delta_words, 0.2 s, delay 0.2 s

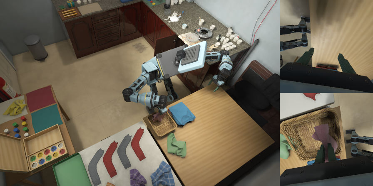R 225 1457 774, 2 100 -3, -47 3 88, 11. L 767 1453 1071, -30 94 -15, 45 0 -89, 79. Base. Camera 2361, 2 83 56, 100 -3 0

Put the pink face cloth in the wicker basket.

R left 5 down 28 away 11 tipnear 1 tipright 1 close 5 L right 0 B500500500
